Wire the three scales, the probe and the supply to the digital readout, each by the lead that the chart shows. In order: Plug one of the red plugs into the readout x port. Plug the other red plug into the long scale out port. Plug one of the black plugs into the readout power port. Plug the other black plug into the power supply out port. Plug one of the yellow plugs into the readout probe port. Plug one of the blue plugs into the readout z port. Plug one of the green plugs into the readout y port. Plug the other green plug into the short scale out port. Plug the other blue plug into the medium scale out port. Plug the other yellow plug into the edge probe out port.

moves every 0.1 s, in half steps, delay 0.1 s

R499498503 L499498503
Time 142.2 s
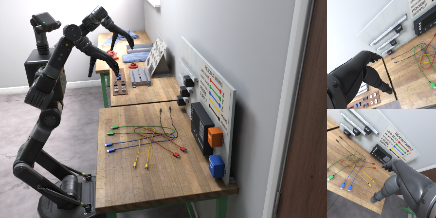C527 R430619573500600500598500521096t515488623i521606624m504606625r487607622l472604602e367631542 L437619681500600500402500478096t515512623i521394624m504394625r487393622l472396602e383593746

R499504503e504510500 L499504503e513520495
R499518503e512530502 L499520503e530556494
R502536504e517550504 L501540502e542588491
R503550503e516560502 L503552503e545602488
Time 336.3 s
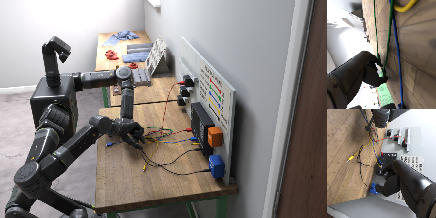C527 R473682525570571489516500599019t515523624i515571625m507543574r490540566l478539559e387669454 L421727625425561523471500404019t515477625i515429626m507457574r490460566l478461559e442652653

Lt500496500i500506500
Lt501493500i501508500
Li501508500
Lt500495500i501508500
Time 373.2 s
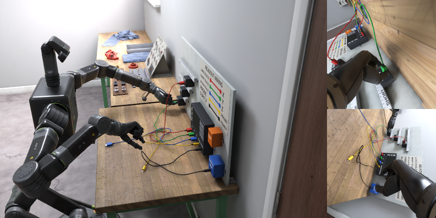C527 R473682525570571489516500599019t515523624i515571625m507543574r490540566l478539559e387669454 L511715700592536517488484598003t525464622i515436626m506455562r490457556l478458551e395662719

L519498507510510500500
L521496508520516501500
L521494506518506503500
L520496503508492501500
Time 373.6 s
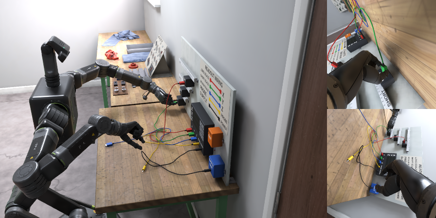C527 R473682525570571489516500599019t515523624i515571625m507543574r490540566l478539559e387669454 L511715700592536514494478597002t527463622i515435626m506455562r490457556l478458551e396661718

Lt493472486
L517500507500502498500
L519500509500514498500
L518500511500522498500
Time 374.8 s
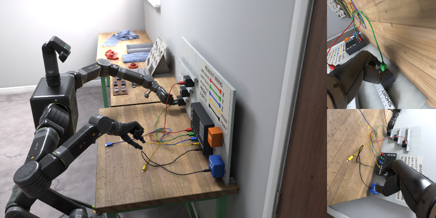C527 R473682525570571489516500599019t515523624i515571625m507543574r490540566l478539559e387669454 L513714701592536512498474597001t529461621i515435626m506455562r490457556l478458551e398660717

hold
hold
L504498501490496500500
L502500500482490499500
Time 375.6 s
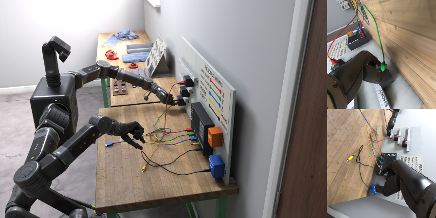C527 R473682525570571489516500599019t515523624i515571625m507543574r490540566l478539559e387669454 L513715700592537513491486599002t528462621i515435626m506455562r490457556l478458551e396663718

Lt500501500i500499500
Li500499500
Lt499502500i500499500
Lt499504500i500497500
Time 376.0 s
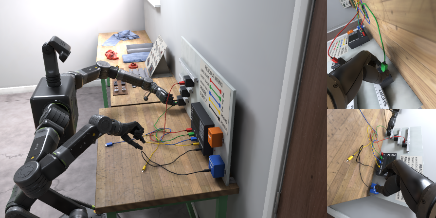C527 R473682525570571489516500599019t515523624i515571625m507543574r490540566l478539559e387669454 L513715701592537514491487599005t529464622i515432626m506455562r490457556l478458551e396663718

Li500497499
Lt498503500i500499499m500500501r500500501l500500501
Lt493504502i500501500m500501506r500502504l500502504
Lt490505502i500502500r500501503l501503504
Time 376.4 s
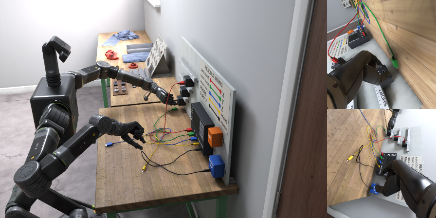C527 R473682525570571489516500599019t515523624i515571625m507543574r490540566l478539559e387669454 L513715700592537513491487599010t528468622i515430625m506455562r490457556l478458551e396663718

L494498499496498501500t491505502m500500506r500502506l500501504
L488498498493496505500t494503501m500500504r500501505l500500502
L484500497493494507500t496502501i500501500m500499504r500500504l500500502
L484498497493494507500i500501500m500500502r500500502l500500502
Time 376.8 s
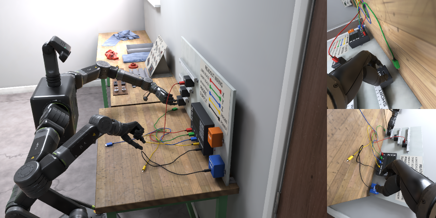C527 R473682525570571489516500599019t515523624i515571625m507543574r490540566l478539559e387669454 L512715700591539514490489599014t518473624i515431626m507456569r490459562l478460556e395663718

L485498495491494506500m500500502r500500502
L484498497491494506500m500500502l500500502
L484500497492494509500r500500502
L484498497493496507500m500500502
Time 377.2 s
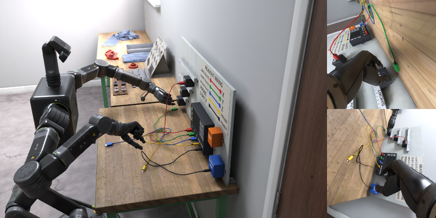C527 R473682525570571489516500599019t515523624i515571625m507543574r490540566l478539559e387669454 L508715700589544515486495599015t515474625i515432626m507456572r490459565l478460558e393661720

L484498497493496507500l501500501e495484503
L486500498491494506500
L492498499
Ll500501501
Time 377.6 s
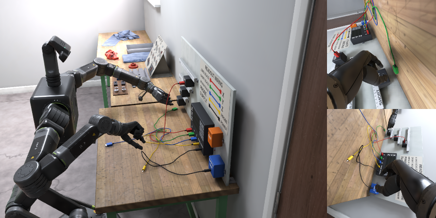C527 R473682525570571489516500599019t515523624i515571625m507543574r490540566l478539559e387669454 L505716699586549516482499598015t515474625i515432626m507457574r490459566l479460559e391659720

hold
Lt499496500i500504500
Lt500494500i501506500
Lt500494500i501506500
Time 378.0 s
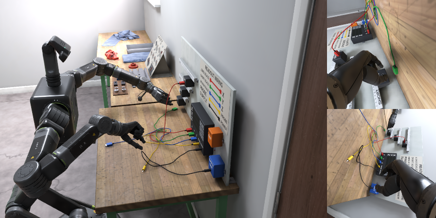C527 R473682525570571489516500599019t515523624i515571625m507543574r490540566l478539559e387669454 L505716699585550516482500598012t515472625i515434626m507457574r490459566l479461560e391659721

Lt500494500i501506500
Lt500495499i500505499
Lt501484494i502516494m500500498r500500498l500499498
Lt500495499i500505499m499500500r500500499l500500499
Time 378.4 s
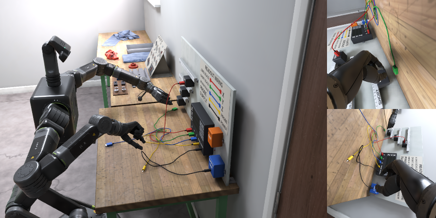C527 R473682525570571489516500599019t515523624i515571625m507543574r490540566l478539559e387669454 L505716699585550516482500598001t515465624i516441625m507456574r490459566l479461560e391659721

Lt501489496i502511496m500500498r500500498l501499498
Lt501490496i502510496m500500497r500500497l501499497
Lt500505502i499495502m500500501r500500501l500500501
hold
hold
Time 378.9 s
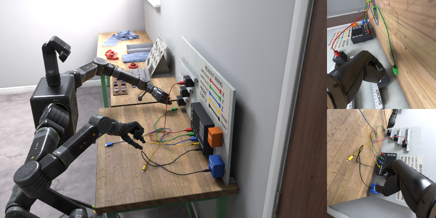C527 R473682525570571489516500599019t515523624i515571625m507543574r490540566l478539559e387669454 L505716699585550516482500598000t515459622i517447624m506456571r490459563l479460557e391659721

hold
Lt500501500
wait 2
L504498501t500494500i501505500
L508496501t500495500
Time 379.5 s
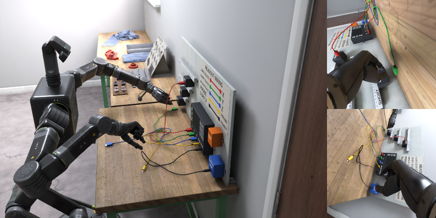C527 R473682525570571489516500599019t515523624i515571625m507543574r490540566l478539559e387669454 L505716699585550516482500598000t515464624i516442626m506456574r490459566l478461559e391659721

L510496500t500495500i501506500
L510496502502500500500t500497499i500504499
L508496501t500492497i501508497m500500498r500500498l501500499
L508496501t501488496i502512496m500500497r500500497l501500497
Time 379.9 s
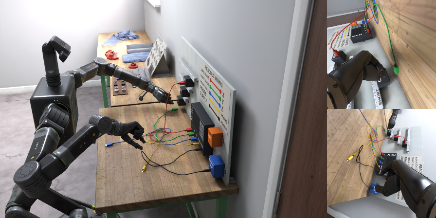C527 R473682525570571489516500599019t515523624i515571625m507543574r490540566l478539559e387669454 L507715699585550516482500598000t515460625i516447626m506456574r490459566l478461559e392658720

L508498501t500495499i501505499m500500497
L510498502502500500500m500500497r500500497l500500497
L510498502m500500497r500500497
L508498499m500500497l500499498
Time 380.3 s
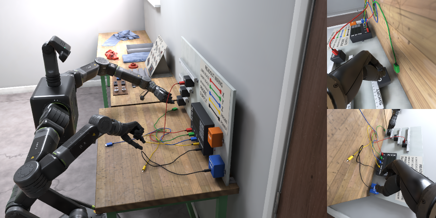C527 R473682525570571489516500599019t515523624i515571625m507543574r490540566l478539559e387669454 L509715699585550516482499598000t515459625i517448626m506456570r490460562l479461556e394658719

L504500501m500500499r500499499l500499499
hold
Li500504499l500500501
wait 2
Lt501496498
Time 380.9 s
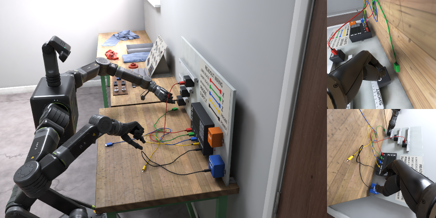C527 R473682525570571489516500599019t515523624i515571625m507543574r490540566l478539559e387669454 L510715700585550516482499598000t515459625i517448626m506456568r490459561l478460556e395658719

Li501503499
Lt500497498i500501499m500500501r499500501
Lt500503499i500494500m500500503r499500502l500500502
Lt500510500i499487501m500500505r500500503
Lt500512500i498481502m500500505r500500502
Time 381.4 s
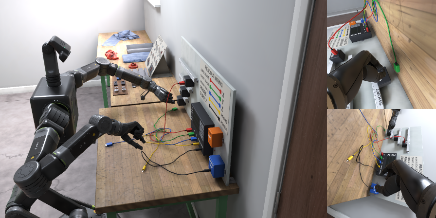C527 R473682525570571489516500599019t515523624i515571625m507543574r490540566l478539559e387669454 L510715700585550516482499598000t515462624i517448626m506456570r490459562l478460557e395658719

Lt500509500i499488499r500500502l500500502
Li499495499r500500502
hold
Lr500501501l501501501
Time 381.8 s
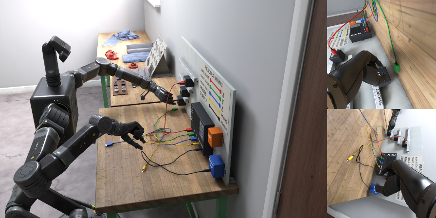C527 R473682525570571489516500599019t515523624i515571625m507543574r490540566l478539559e387669454 L510715700585550516482499598012t515472624i515434626m506456575r490459565l478460559e395658719

L492492499t500505500i499494500r500501501
L478484496500500502500t500506500
L459476493499500506500
L443472490498500510500
L435474489496500513500i500499500
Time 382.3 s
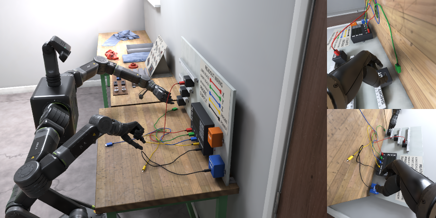C527 R473682525570571489516500599019t515523624i515571625m507543574r490540566l478539559e387669454 L506713699584551516482498598020t515477624i515429626m506456575r490460566l479461560e392655720

L439482489495500515500t500500501
L453494492495500515500
L468506494t500499500
L484510497499500506500
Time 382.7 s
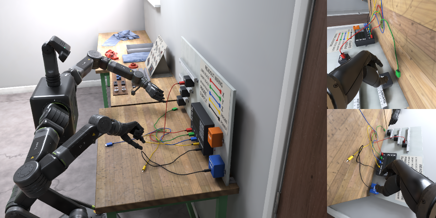C527 R473682525570571489516500599019t515523624i515571625m507543574r490540566l478539559e387669454 L493709696579560515482500598021t515478625i515428626m506456575r490460566l479461560e383647723

Le498504502
L500500500
hold
hold
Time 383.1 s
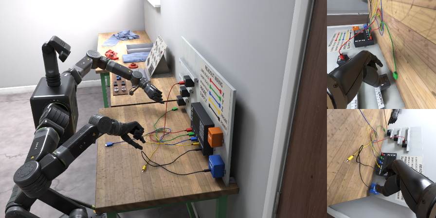C527 R473682525570571489516500599019t515523624i515571625m507543574r490540566l478539559e387669454 L491711696577562515482500598020t515477624i515428626m506456575r490460566l479461560e382647723

hold
hold
L502498498
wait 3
L508502499500494500500
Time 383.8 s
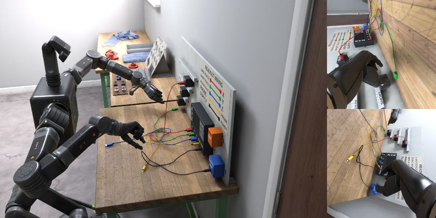C527 R473682525570571489516500599019t515523624i515571625m507543574r490540566l478539559e387669454 L491711696577562515482500598020t515477624i515428626m506456575r490460566l479461560e382647723

L516504499500484500500
L525508498500476500500
L531508499500472500500
L535508500500468500500
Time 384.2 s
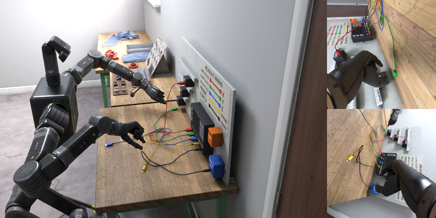C527 R473682525570571489516500599019t515523624i515571625m507543574r490540566l478539559e387669454 L495712696575562524470500595020t515477624i515428626m506456575r490460566l479461560e385646722

L535508500500468500500
L532508502500470500500
L526508501500476500500
L520506501500480500500
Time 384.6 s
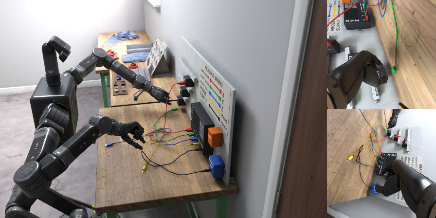C527 R473682525570571489516500599019t515523624i515571625m507543574r490540566l478539559e387669454 L501714697568562539450500587020t515477624i515428626m506456575r490460566l479461560e393643718

L514504500500484500500
L508500501
hold
hold
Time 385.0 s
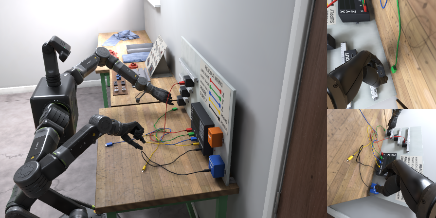C527 R473682525570571489516500599019t515523624i515571625m507543574r490540566l478539559e387669454 L504715697564562545443500582020t515477624i515428626m506456575r490460566l479461560e398641716

hold
L513514504
L525528506500502498500
L530540505
L526542504500504500500
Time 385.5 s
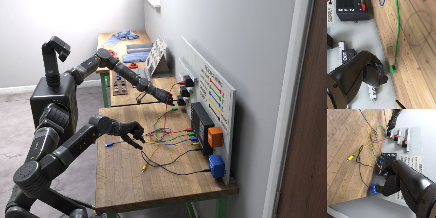C527 R473682525570571489516500599019t515523624i515571625m507543574r490540566l478539559e387669454 L506717698565562545443500582020t515477624i515428626m506456575r490460566l479461560e400645715

L516538503
L506530503
L502520500
L500514502
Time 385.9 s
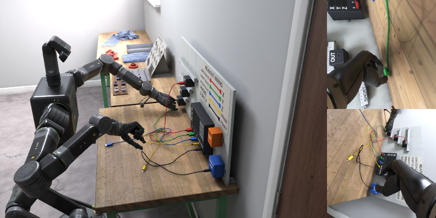C527 R473682525570571489516500599019t515523624i515571625m507543574r490540566l478539559e387669454 L510725699565562544445500583020t515477624i515428626m506456575r490460566l479461560e403653715

hold
hold
hold
Lt500496500i500506500
hold
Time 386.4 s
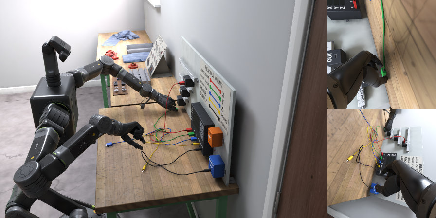C527 R473682525570571489516500599019t515523624i515571625m507543574r490540566l478539559e387669454 L510727699566562544445500583020t515477624i515428626m506456575r490460566l479461560e403655715

Li500507499
Lt500497500i500507499
Lt500497501i500506500
Lt500496500
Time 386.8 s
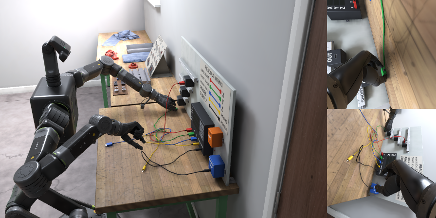C527 R473682525570571489516500599019t515523624i515571625m507543574r490540566l478539559e387669454 L510727699566562544445500583012t515473624i515436625m506456574r490460566l479461560e402655715

Lt501500500i500501500
Lt501494498i501506498m500500499r500500499l500500499
L500500500t501488497i502512496m500500497r500500497l500500497
Lt502483495i503516494l501500497
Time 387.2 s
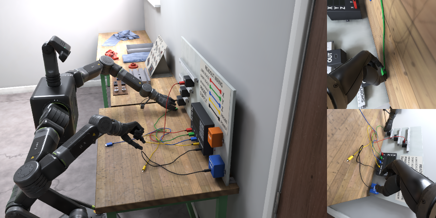C527 R473682525570571489516500599019t515523624i515571625m507543574r490540566l478539559e387669454 L510727699566562544445500583010t515472624i515438626m506456574r490460566l479461560e402655715

Lm500500497r500500497
Lt502483495i503516494m500500497r500500497l501499497
Lm500500497
Lm500500497r500500497
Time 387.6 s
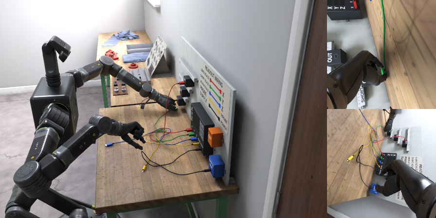C527 R473682525570571489516500599019t515523624i515571625m507543574r490540566l478539559e387669454 L510727699566562544445500583008t515471624i516439625m506456571r490460562l479461556e403655715

Li502517494m500500497r500499497l500500498
L496500499t502478493i503520492m500500497l500500498
L488492498500504500500t503476492i504522491m500500497r500499497l500500498
L480482497500508500500i504523491m500500497l500499498
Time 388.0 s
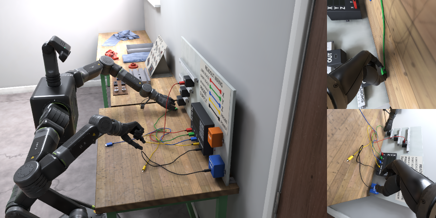C527 R473682525570571489516500599019t515523624i515571625m507543574r490540566l478539559e387669454 L510727699566562544445500583008t515471624i516439625m506456567r490459559l479460553e402655715

L476474496500514500500t502480493i502520492m500500497r500499498
L476468498500522498500t502487496i499513495m500499498
L474466499500530500500t502489497i502511497m500499498r499499499l500499499
L473462503500534500500t502488497i502512496r499498499
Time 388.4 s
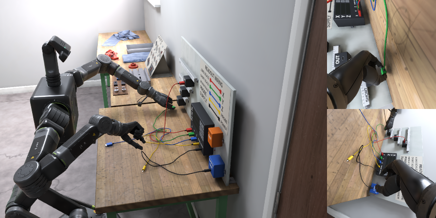C527 R473682525570571489516500599019t515523624i515571625m507543574r490540566l478539559e387669454 L506723697570561537453500588008t515471624i515439625m507456563r490458556l478459551e397653718

L479464504500534500500
L487470506500530500500t501489497i501511496r500499500
L501478506500524500500
L515484507498516500500i502511497
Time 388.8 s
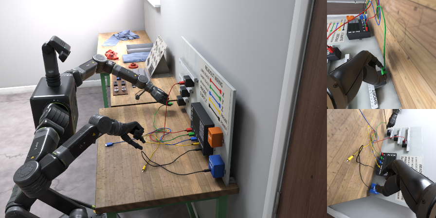C527 R473682525570571489516500599019t515523624i515571625m507543574r490540566l478539559e387669454 L502716697576561520474500597009t515471624i515439625m507455562r490457556l478458550e391653720

L522492504498510500500
L522496504
L514498502
hold
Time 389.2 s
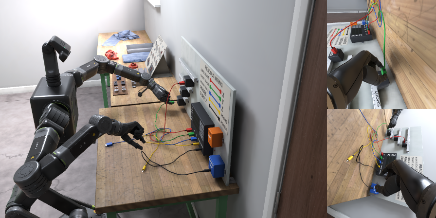C527 R473682525570571489516500599019t515523624i515571625m507543574r490540566l478539559e387669454 L505714698578561513483501598009t515471624i516439626m507455562r490457556l478458551e394655719

L500498500
hold
hold
hold
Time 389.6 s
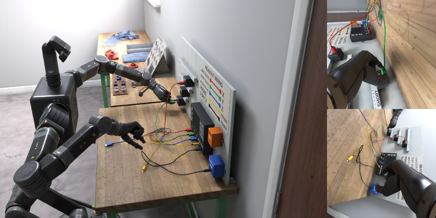C527 R473682525570571489516500599019t515523624i515571625m507543574r490540566l478539559e387669454 L506714698578561514482501598009t515471624i516439626m507455562r490457556l478458551e395655719

L502500502500502502500
L504498503500506502500t502488497i502512496
L503498505499506504500
L502498502
L502498502500502502500
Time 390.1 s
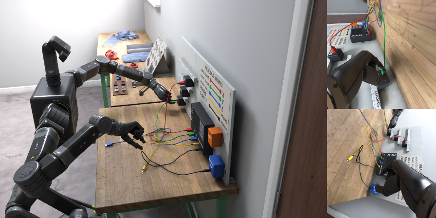C527 R473682525570571489516500599019t515523624i515571625m507543574r490540566l478539559e387669454 L507714699577562511485501599009t515471624i516439626m507455562r490457556l478458551e396655718

hold
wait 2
L500498500
L502498500502500498500
L506498501
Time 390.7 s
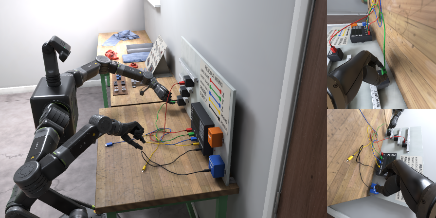C527 R473682525570571489516500599019t515523624i515571625m507543574r490540566l478539559e387669454 L507714699577563510486501599009t516471624i516439626m507455562r490457556l478458551e397655718

L510498502
L510498502
L508498501
L504498501
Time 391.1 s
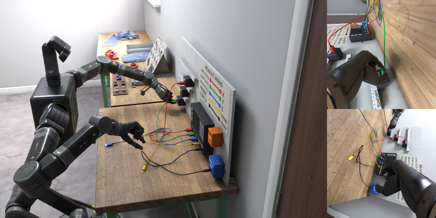C527 R473682525570571489516500599019t515523624i515571625m507543574r490540566l478539559e387669454 L509714699577562511486500599009t516471624i516439626m507455562r490457556l478458551e398655717

hold
hold
L504498503502502500500
L506498503504506501500
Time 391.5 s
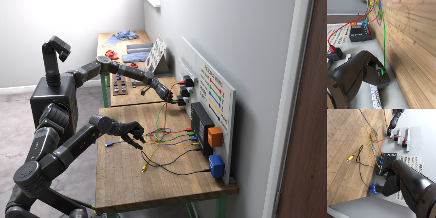C527 R473682525570571489516500599019t515523624i515571625m507543574r490540566l478539559e387669454 L509714699577562511486500599009t516471624i516439625m507455562r490457556l478458551e399655717

L510498504504510501500i501512496
L510498504504510501500t501485496i502514495
L510498504504506501500t500483495i502517494
Lt500480494i503519493
